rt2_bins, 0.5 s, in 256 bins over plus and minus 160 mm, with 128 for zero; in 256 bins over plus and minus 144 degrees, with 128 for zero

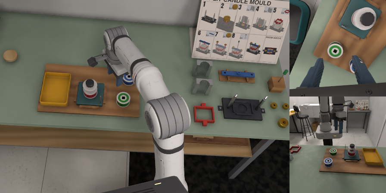R 555 134 1007, 0 -1 -100, 91 41 0, 52. Camera -159 242 2084, 49 -17 -85, -15 -98 11

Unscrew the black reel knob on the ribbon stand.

0 163 195 101 128 128 111 135
